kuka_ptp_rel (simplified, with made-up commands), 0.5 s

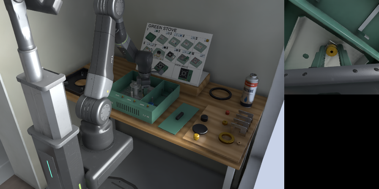R joints -7 32 107 0 41 60, 451 -19 36, 0 0 -100, -80 -61 0, 28. Torso joints 374. Base. Camera -581 -654 829, 71 45 -55, 53 -85 -1

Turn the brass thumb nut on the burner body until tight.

PTP_REL {A1 0.01, A2 0.01, A3 -0.09, A4 0.03, A5 0.21, A6 29.02}
GRIP(20.4)
